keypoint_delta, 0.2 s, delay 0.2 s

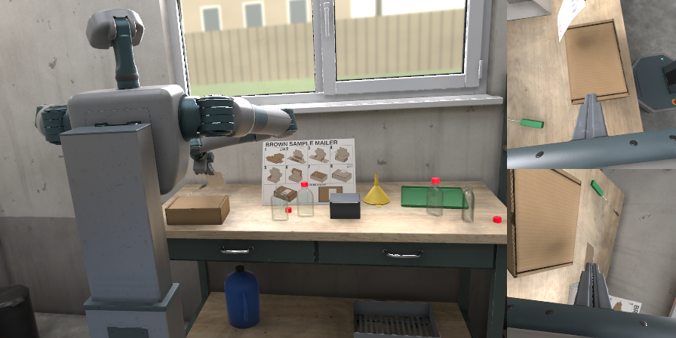R -216 484 1773, 13 64 76, 11 -77 63, 0. L -409 530 1817, 42 91 -7, -16 0 -99, 0. Base. Camera 690, -2 26 96, 100 8 0

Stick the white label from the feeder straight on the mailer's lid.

R444526489500496504499503498 L499500500 B500500500
